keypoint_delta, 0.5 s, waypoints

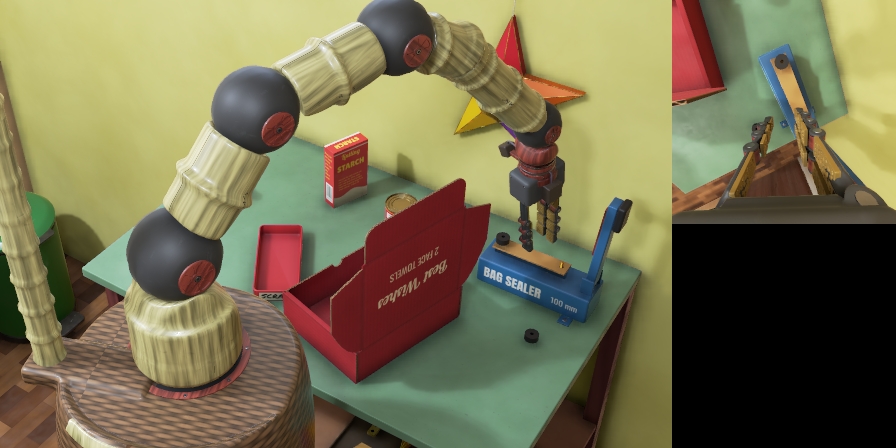R 369 1242 1441, 14 98 11, 81 -18 56, 35. Base. Camera 1425, 0 64 77, 100 1 0

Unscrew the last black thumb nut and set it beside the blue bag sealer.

R479511573465497510486511459 B500500500
